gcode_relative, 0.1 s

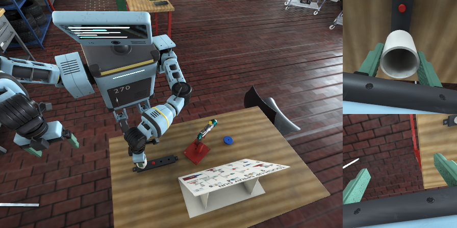R 437 -359 369, -1 0 -100, 18 98 0, 110. L 488 -98 114, 0 -1 -100, 95 -32 1, 54. Base. Camera 846 -139 907, -54 31 -78, 46 89 3

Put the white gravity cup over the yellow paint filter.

T2 G91 G1 X0.0 Y0.0 Z0.0 A0.0 B0.0 C0.0 S44.4
